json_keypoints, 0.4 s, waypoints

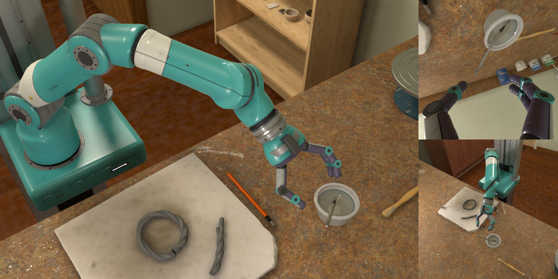R 615 333 128, 69 27 -67, -10 95 29, 67, tips 0 -41 120, 10 40 120, -10 40 120. Camera 952 -74 791, -59 34 -73, 54 84 -4
{"arm": {"points": [531.8, 300.3, 208.8, 618.7, 291.4, 115.8, 610.4, 374.0, 140.5], "thumb": [0.0, -40.9, 119.7], "index": [9.7, 39.9, 120.3], "middle": [-9.7, 40.4, 120.3]}}

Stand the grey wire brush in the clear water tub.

{"arm": {"points": [523.4, 296.5, 265.9, 610.1, 287.4, 172.8, 601.9, 370.2, 197.5], "thumb": [0.0, -41.1, 119.7], "index": [9.7, 40.2, 120.3], "middle": [-9.7, 40.3, 120.4]}}
